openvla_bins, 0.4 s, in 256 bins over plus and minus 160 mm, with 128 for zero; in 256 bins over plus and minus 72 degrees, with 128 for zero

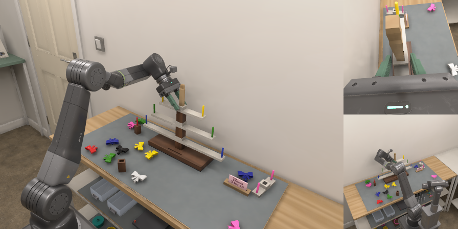R 38 -41 1143, 53 85 -3, -62 36 -69, 44. Base. Camera 773, 2 -88 -48

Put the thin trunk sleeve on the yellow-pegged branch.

98 114 120 130 131 131 101 128 128 128
